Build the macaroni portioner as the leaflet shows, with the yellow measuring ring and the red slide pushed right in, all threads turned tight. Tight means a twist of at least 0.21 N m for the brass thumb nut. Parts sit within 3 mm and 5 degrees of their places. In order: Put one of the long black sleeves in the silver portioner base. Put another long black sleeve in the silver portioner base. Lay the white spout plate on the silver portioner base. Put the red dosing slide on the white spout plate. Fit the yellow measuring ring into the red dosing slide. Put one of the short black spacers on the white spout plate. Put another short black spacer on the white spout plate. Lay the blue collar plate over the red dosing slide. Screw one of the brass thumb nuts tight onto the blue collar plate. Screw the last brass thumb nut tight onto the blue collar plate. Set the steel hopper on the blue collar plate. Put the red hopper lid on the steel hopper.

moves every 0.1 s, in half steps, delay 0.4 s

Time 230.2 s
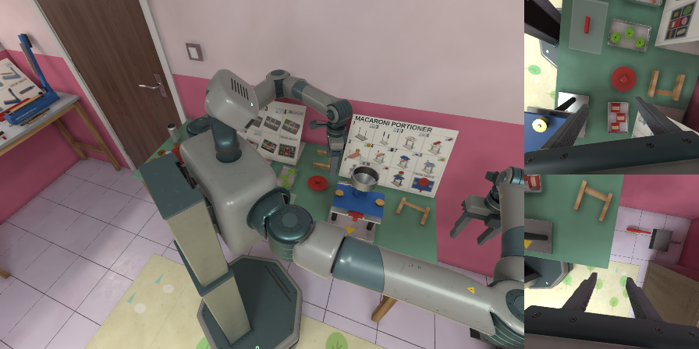C547 R649698360500600500593500464063e602638285 L557702452500600500506500600102e505640516

L485576524
L492548511
L496526502
hold
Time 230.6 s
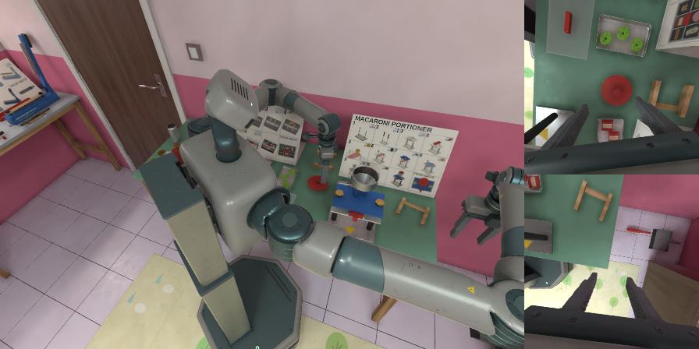C547 R649698360500600500593500464063e602638285 L552722460500600500506500600102e496652521

hold
hold
L498500496500500500460
L498500496500500500460
